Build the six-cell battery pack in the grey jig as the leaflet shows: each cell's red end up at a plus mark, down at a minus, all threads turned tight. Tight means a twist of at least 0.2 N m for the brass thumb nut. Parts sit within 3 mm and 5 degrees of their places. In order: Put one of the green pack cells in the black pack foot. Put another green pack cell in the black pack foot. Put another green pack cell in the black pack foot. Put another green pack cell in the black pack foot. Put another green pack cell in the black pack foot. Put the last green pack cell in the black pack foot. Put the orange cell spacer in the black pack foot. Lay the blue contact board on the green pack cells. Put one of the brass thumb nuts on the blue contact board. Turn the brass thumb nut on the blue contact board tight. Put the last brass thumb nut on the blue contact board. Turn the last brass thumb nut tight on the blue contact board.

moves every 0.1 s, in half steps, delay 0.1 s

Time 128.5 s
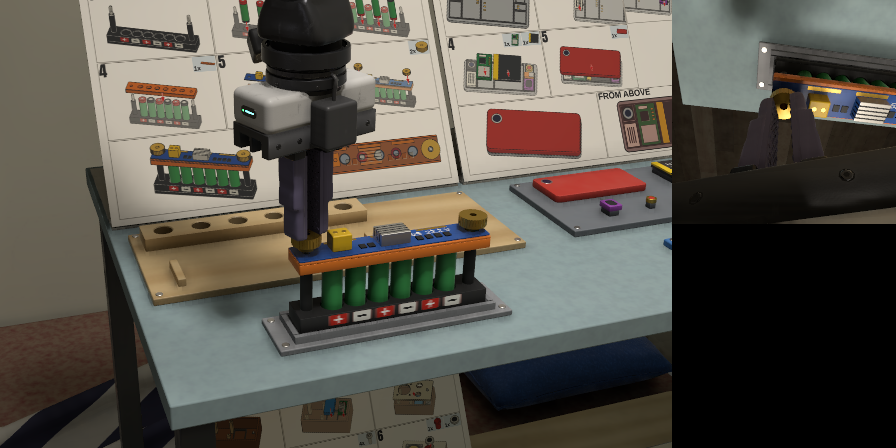C524 R497583433501600500578499562012e415513472

R500512500500610500500e501540513
R500512500500616500500e504536510
R500512500501616502500e506540510
R500512500501616502500
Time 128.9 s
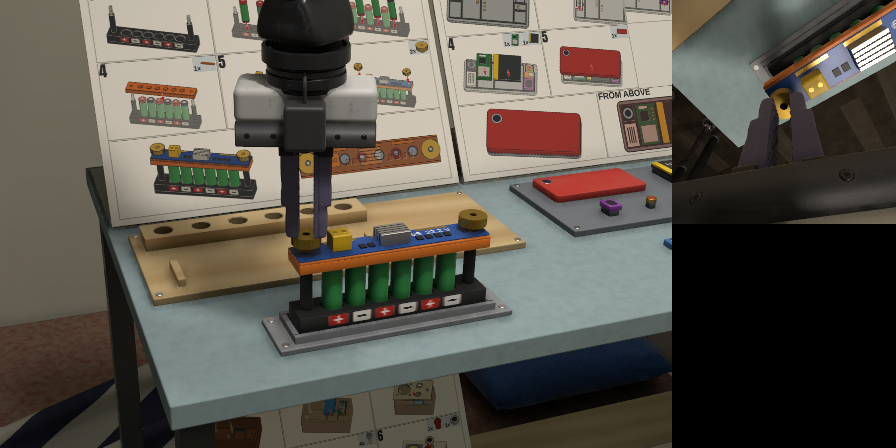C524 R497583433501600500599499489012e415520474

R500512500498614501500
R500512500498614501500
R500512500500616500500
R499512498500616500500
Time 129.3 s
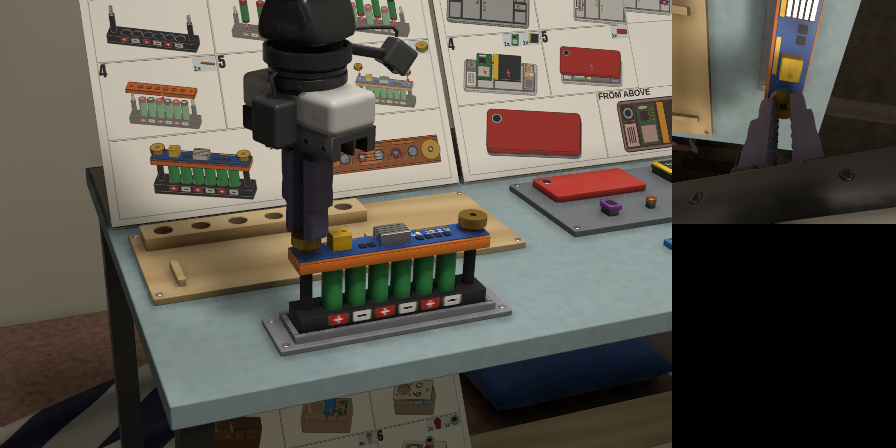C524 R497583433501600500560499420012e416527476

R500512500501616502500
R500512500501616502500
R500512500500616500500
R500512500500614500500e505536504
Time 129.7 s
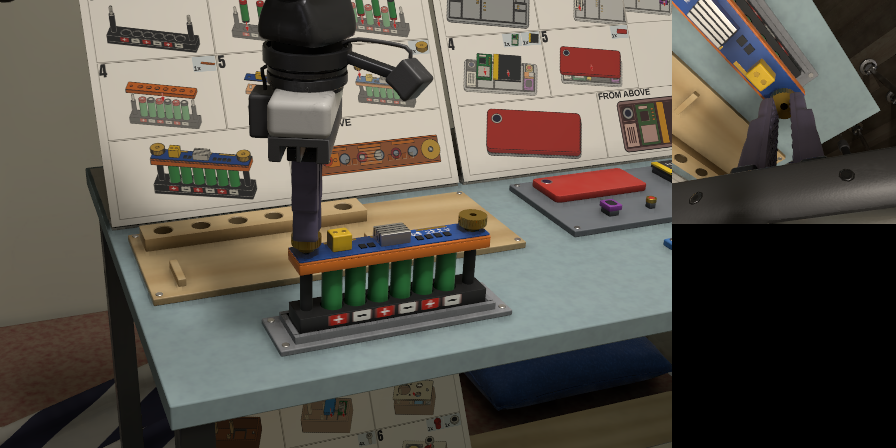C524 R497583433501600500480500402012e417531476

R500512500501614502500
R500512500501616502500
R500512500500616500500
R500510500500614500500
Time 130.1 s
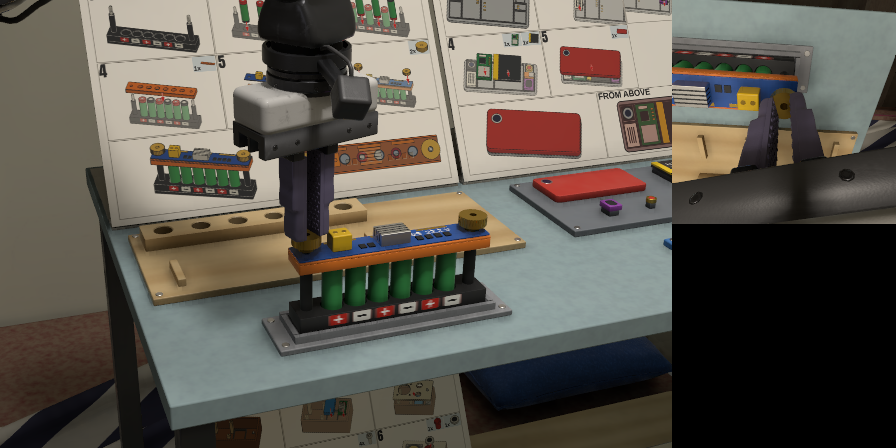C524 R496583433501600500414501448012e418536477

R501510502500614500500
R501510502501616502500
R501510502501616502500
R501510502500616500500e496494500
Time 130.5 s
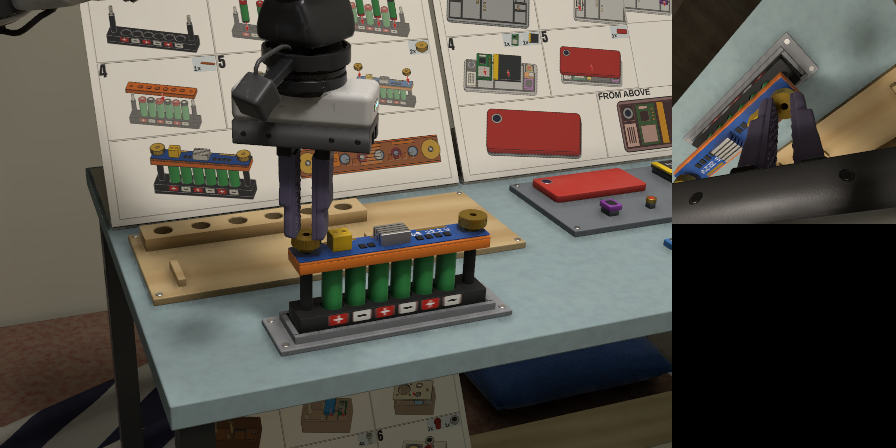C524 R496583433500600500404500528013e419539477

R501510502500614500500e496494500
R503510501500614500500e498504501
R503510501501616502500e503516501
R503510501500616500500
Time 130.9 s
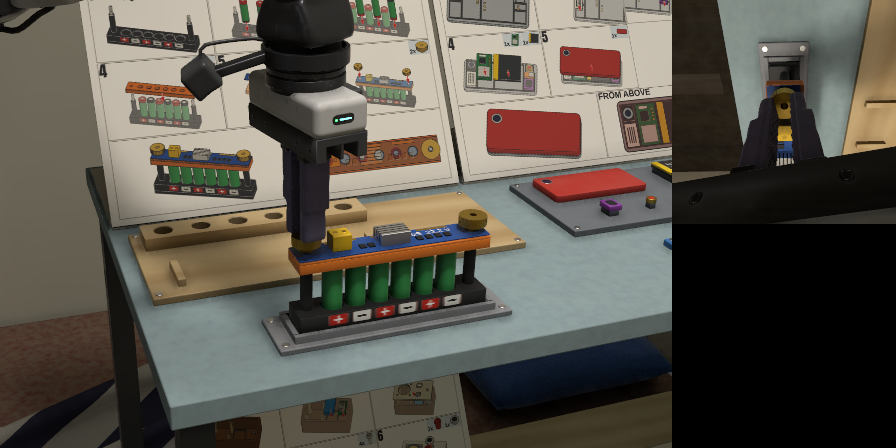C524 R496583433501600500456500590012e418539477

R503510501500614500500
R503510501500608500500
R502510499500570500500
hold
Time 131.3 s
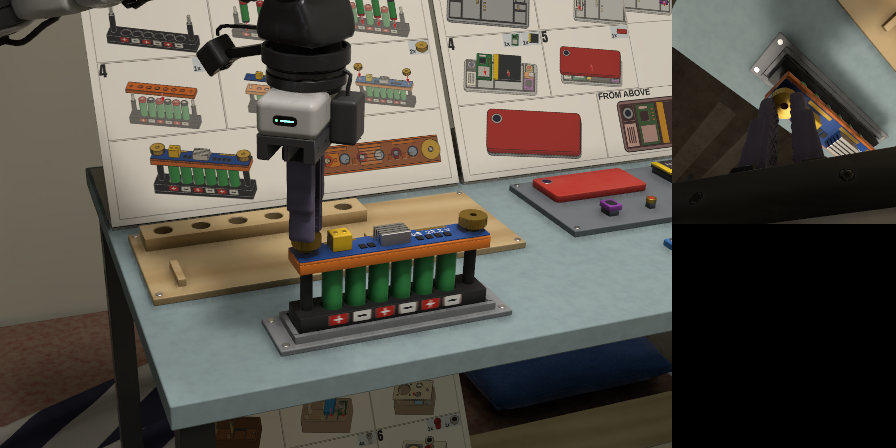C524 R496583433500600500531500595012e419542477

R502510499500506500500
hold
hold
R502502499
R502496499500494500500
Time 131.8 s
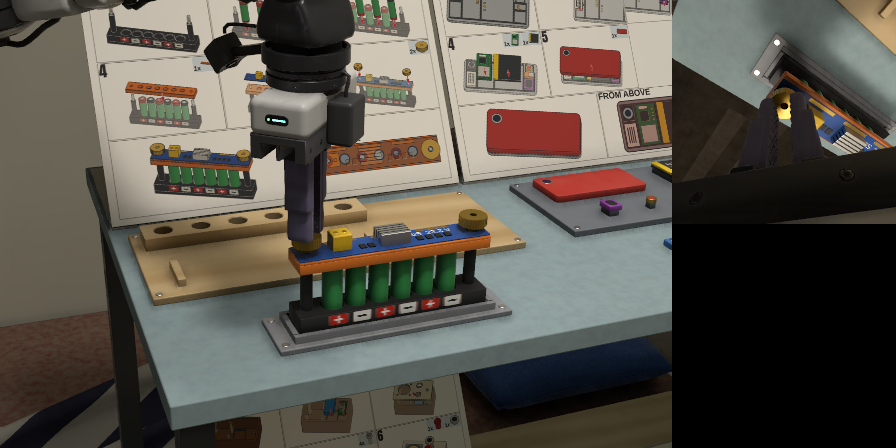C524 R496583433500600500536500593012e419542477

R502494499500456500500
R500496500500414500500
R500500500500392500500
R501500502500388500500
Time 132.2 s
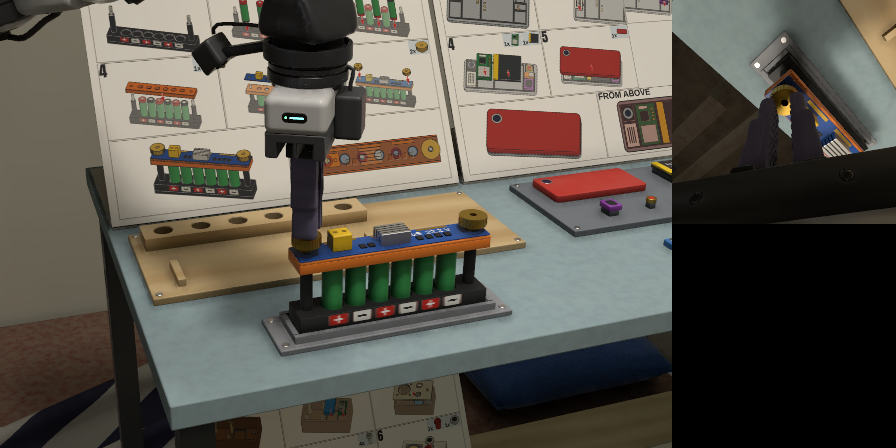C524 R496582433500600500505500600012e419540477

R501500502500388500500
R500500500499388498500
R498500501502388499500
R498500501500388500500
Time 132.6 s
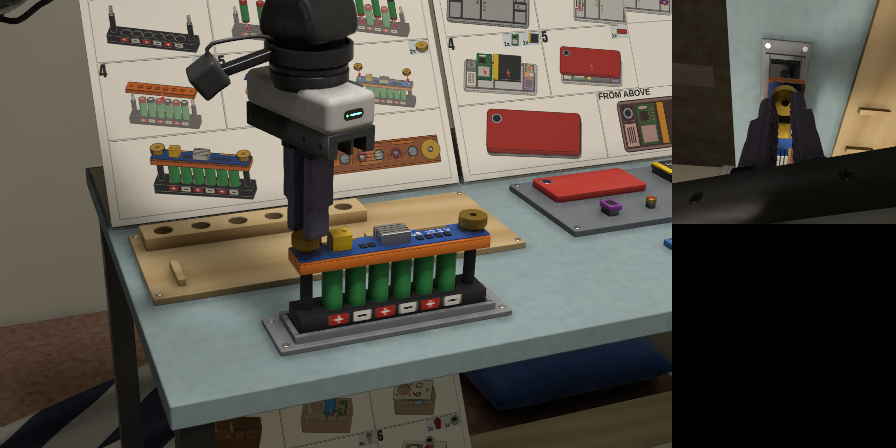C524 R497582433500600500430501571012e418536477

R500500500500388500500
R500500500500388500500
R500500500500388500500
R500500500499388498500
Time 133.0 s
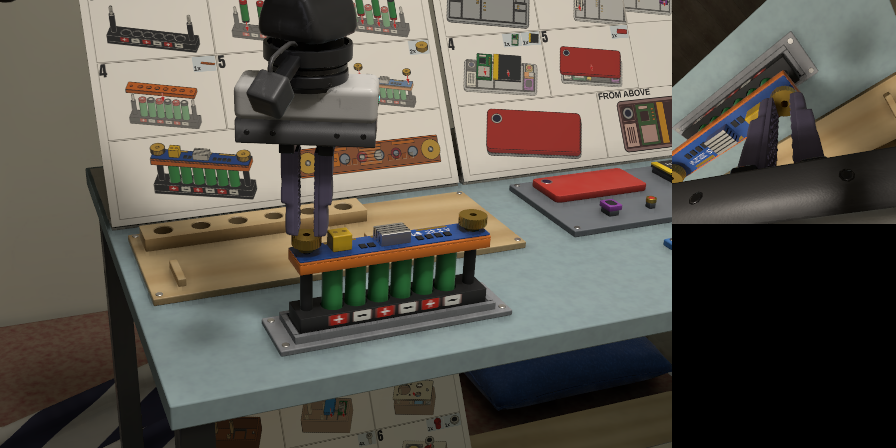C524 R497582433500600500400500496012e417530476

R500500500499388498500
R500500500500388500500
R500500500500388500500
R500500500500388500500
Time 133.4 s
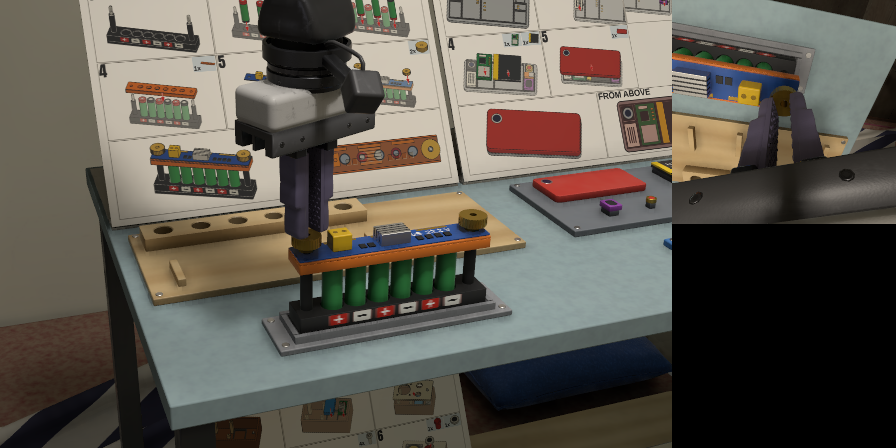C524 R497582433500600500435500424012e416524475

R498500501500388500500
R500500500500388500500e497482495
R500500500500388500500e501506502
R501500502500388500500
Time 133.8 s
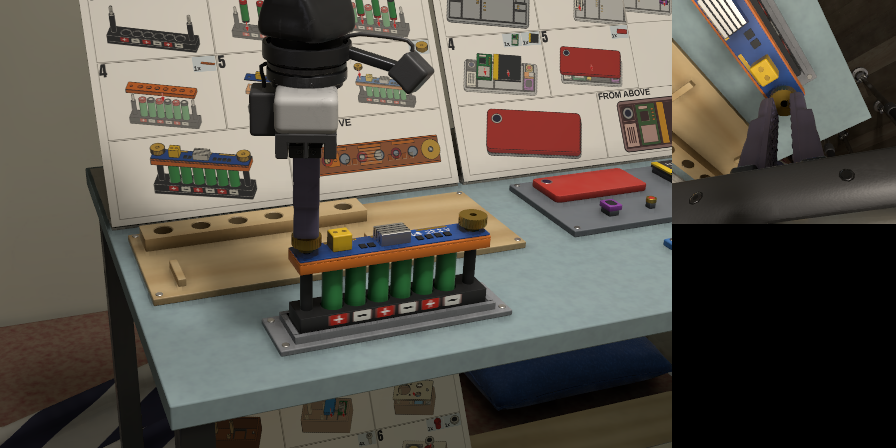C524 R497582433500600500512500401012e415518473

R500500500502388499500e500500500
R500500500502388499500e501506502
R500500500500388500500
R500500500500388500500e501504502
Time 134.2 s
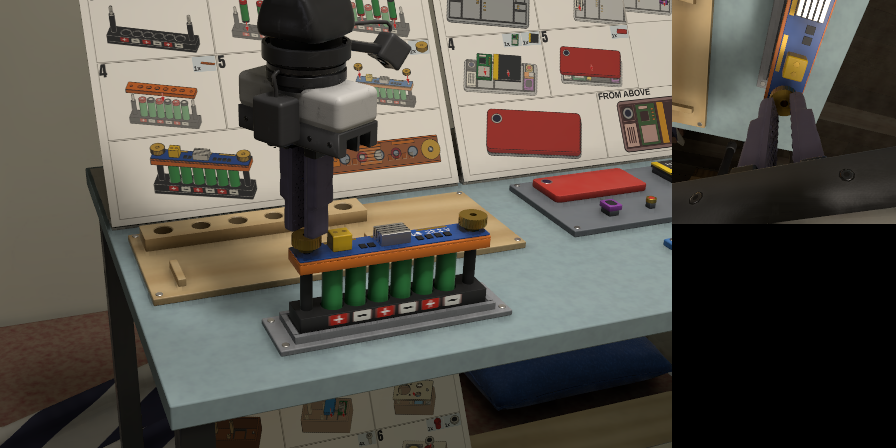C524 R497582433501600500581500442012e415519473

R500500500500388500500
R500502500500388500500e498488497
R498500501500388500500
R500500500500396500500
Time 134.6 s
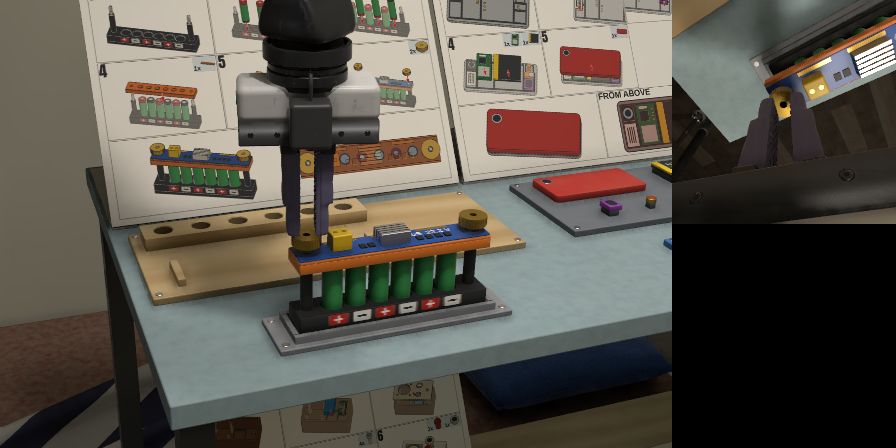C524 R497582433500600500598500520012e415518473

R500508500500434500500
R500516500500482500500
R500512500500542500500
R500512500500588500500
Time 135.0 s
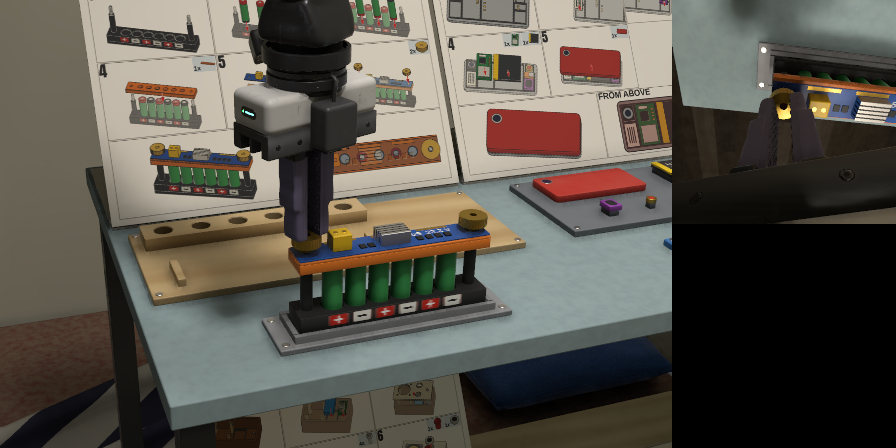C524 R497583433501600500577499564012e415513471

R500512500500610500500
R500512500500616500500e504544514
R500512500501616502500e506544513
R500512500501616502500
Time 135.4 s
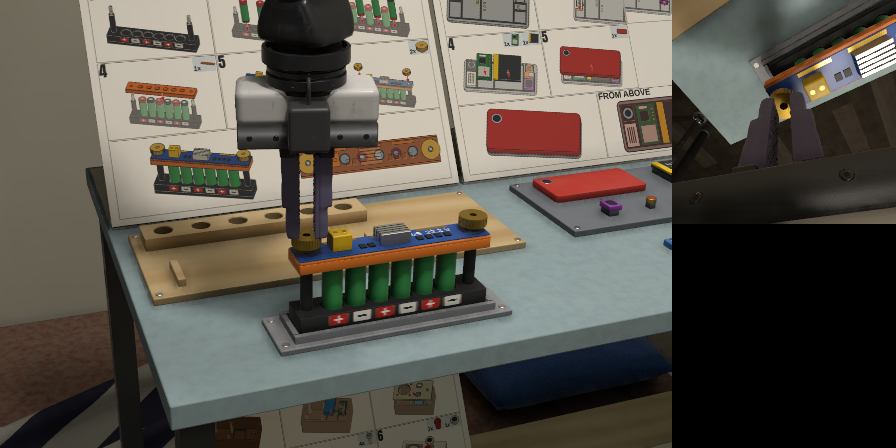C524 R497583433501600500600499498012e415520474

R500512500500616500500
R500512500498614501500
R500512500501614502500e503522505
R500512500500616500500e502518503
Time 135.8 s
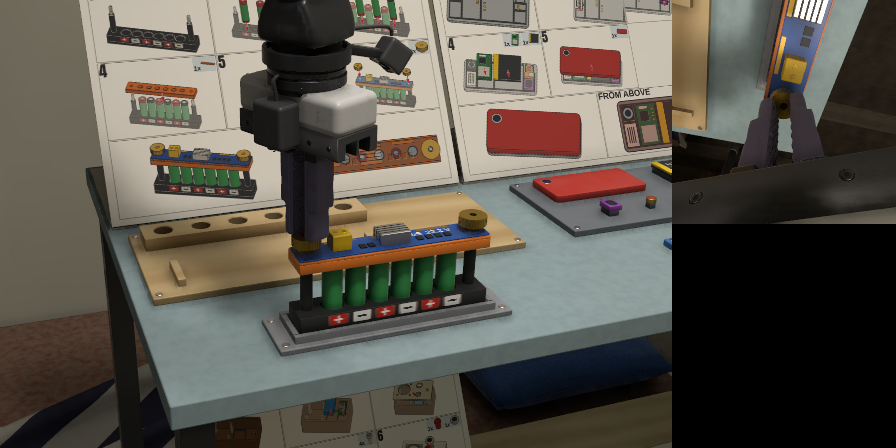C524 R497583433501600500566499425012e416526475

R500512500500616500500
R500512500501616502500
R500512500501616502500
R500512500500614500500
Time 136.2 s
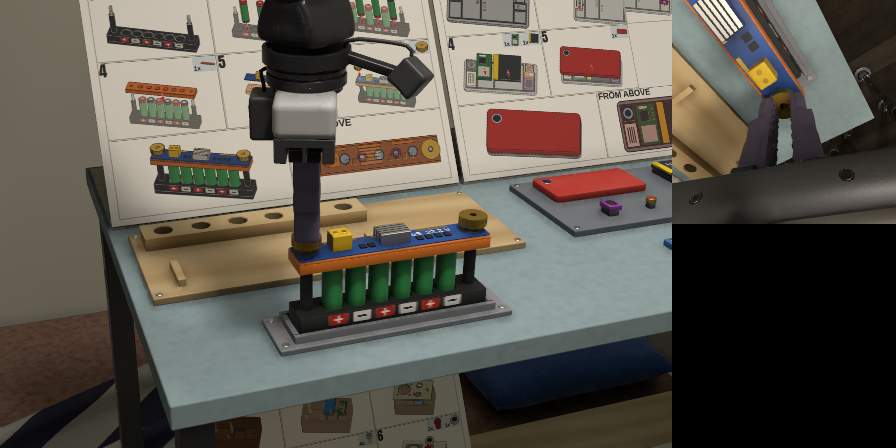C524 R497583433501600500489500401012e417530476

R500512500500614500500
R500512500501616502500
R500512500501616502500
R501512502500614500500e504530502
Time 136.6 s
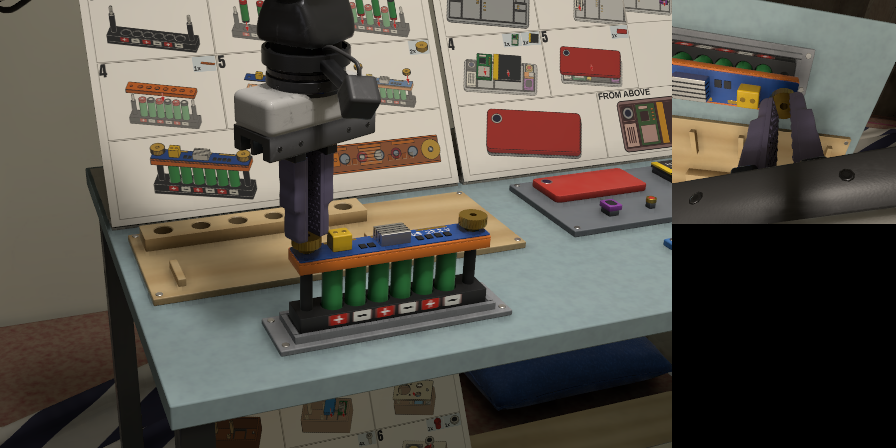C524 R496583433501600500419501441012e418534477

R501512502500614500500e502532503
R501512502500616500500e504530502
R502510499500616500500e506526501
R502510499500616500500
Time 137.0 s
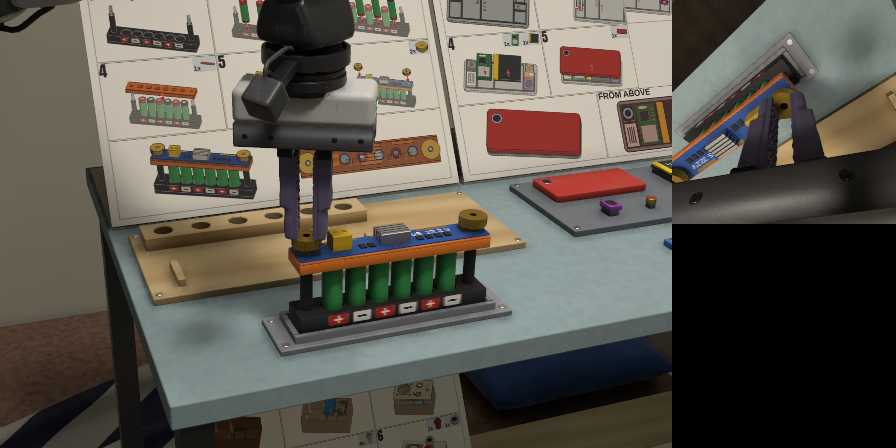C524 R496583433501600500402501520013e418539477

R503510501500614500500e496490500
R503510501500614500500e499486498
R503510501500616500500e500502500
R501510502500616500500e503518501
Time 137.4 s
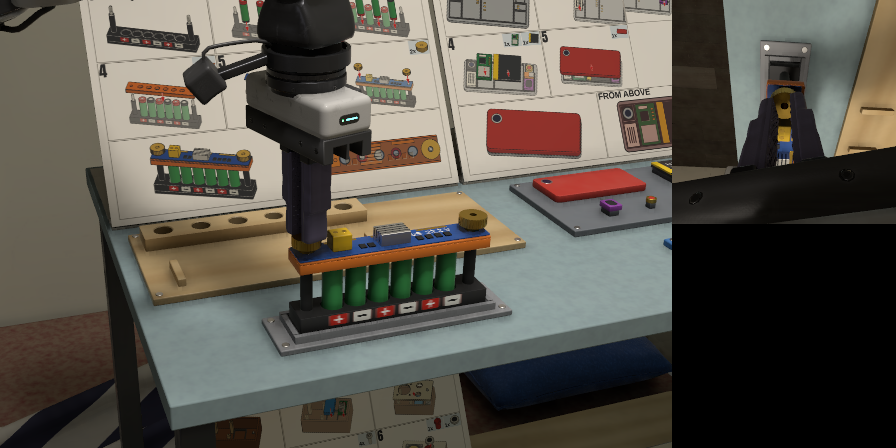C524 R496583433501600500448500586012e418538477

R500510500500614500500
R502510499500608500500
R503510501500570500500
R503510501500528500500
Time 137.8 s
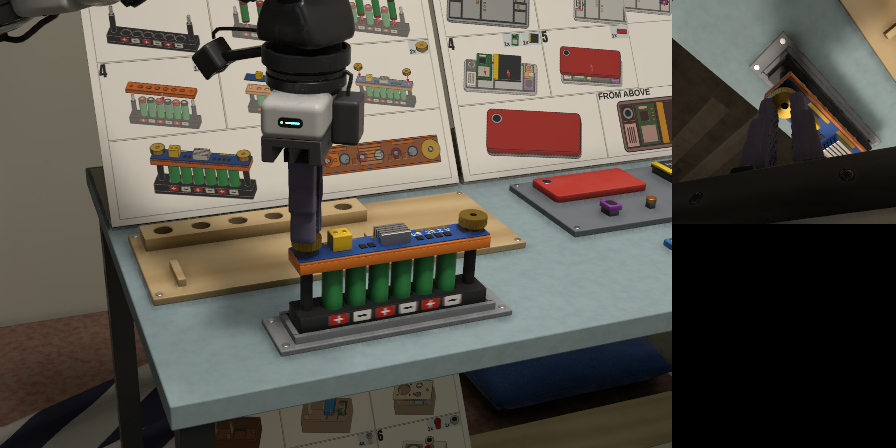C524 R496583433501600500527500596012e419541477

hold
hold
R503502501
R503496501500494500500
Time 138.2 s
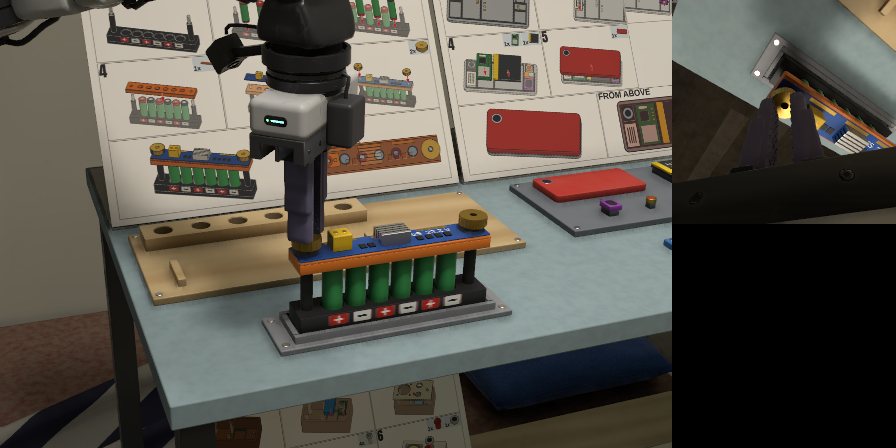C524 R496583433500600500538500593012e419542477

R502494499500454500500
R499496498500412500500
R498500501500392500500
R501500502500388500500
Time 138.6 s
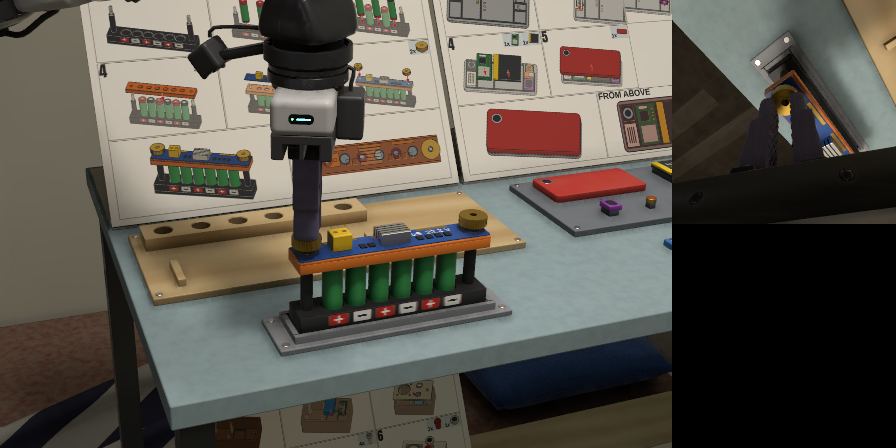C524 R497583433500600500496500600012e419540477

R500500500502388499500
R500500500500388500500
R498500501500388500500
R501500502500388500500
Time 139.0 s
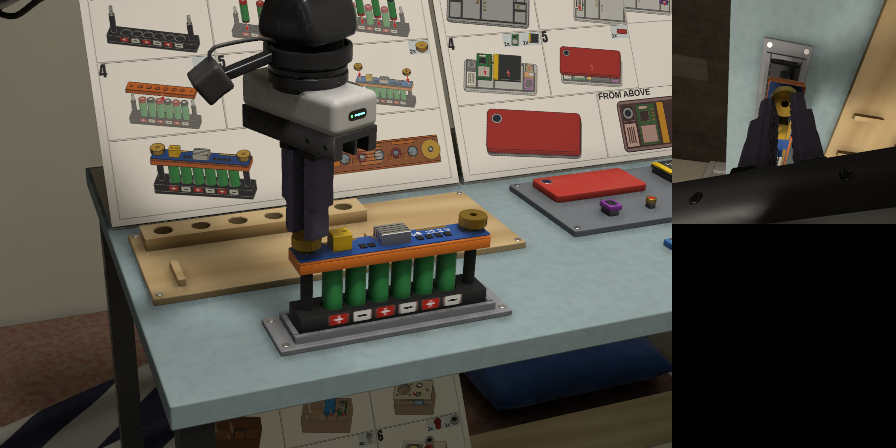C524 R497582433500600500424500565012e418535477

R500500500500388500500
R500500500499386498500
R498500501502386499500
R500500500500388500500
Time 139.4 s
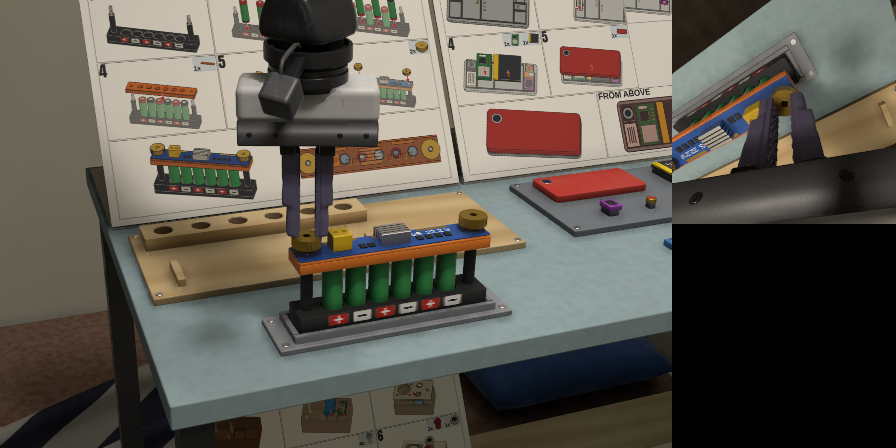C524 R497582433501600500401501487012e417530476

R500500500500388500500
R500500500499388498500
R500500500499388498500
R498500501500388500500e496476493
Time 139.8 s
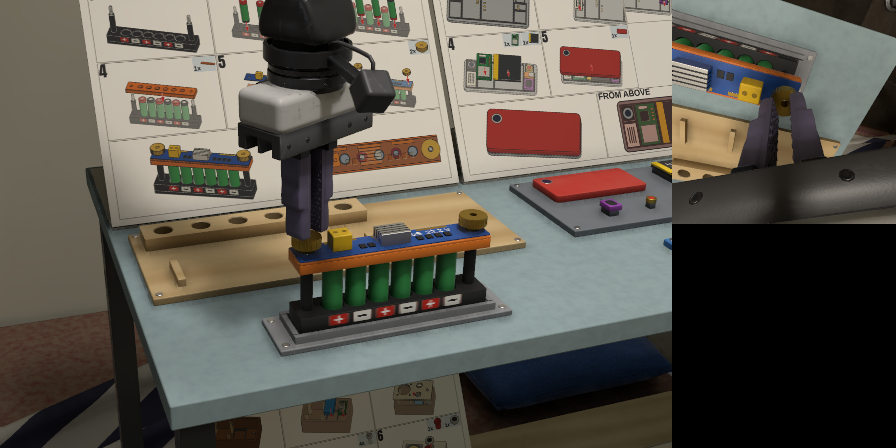C524 R497582433501600500443500418012e416524475

R500500500500386500500
R500500500500386500500e498488497
R500500500500388500500e503504501
R500500500500388500500
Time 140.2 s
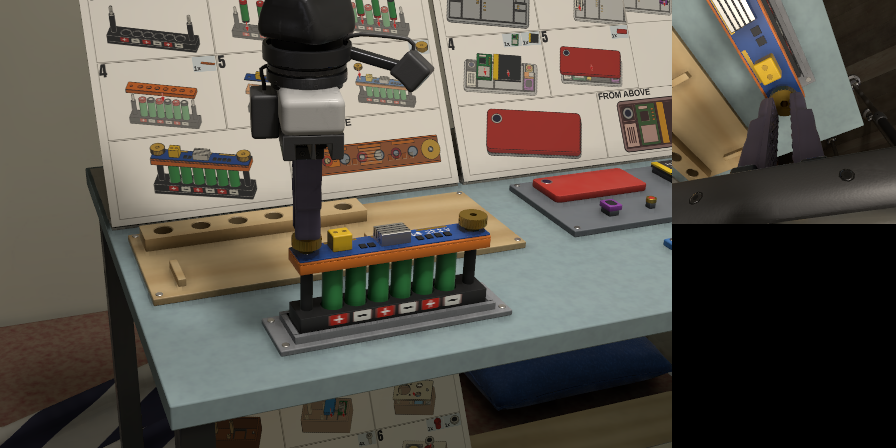C524 R496582433500600500522500403012e415519473

R500500500502388499500e501504502
R500500500502388499500
R500500500500388500500e499496498
R500500500500386500500e501506502
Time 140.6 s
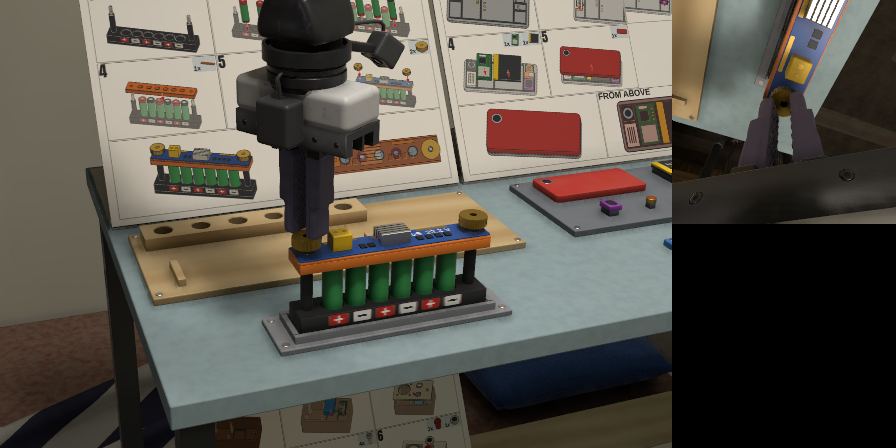C524 R497582433501600500587499450012e415519473

R500500500500386500500
R500500500500388500500
R498500501500388500500e496472490
R500500500500396500500e500502500
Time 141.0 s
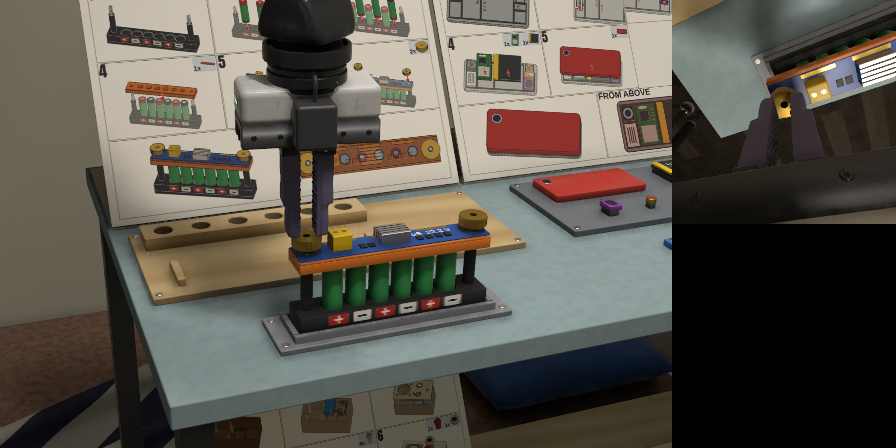C524 R497582433500600500595499531012e415517473

R500510500500434500500e501520506
R500516500500482500500e503522508
R500512500500542500500
R502512499500588500500
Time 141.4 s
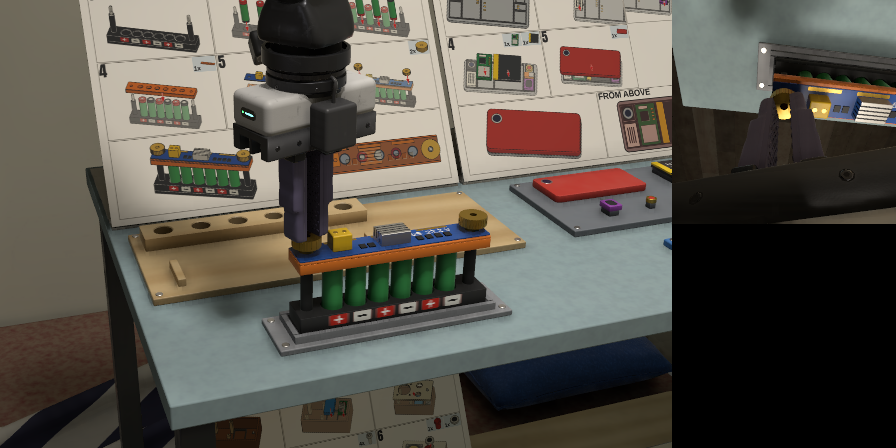C524 R496583433501600500579499562012e415518473

R502512499500610500500
R500512500500616500500
R500512500500616500500
R499512498500616500500
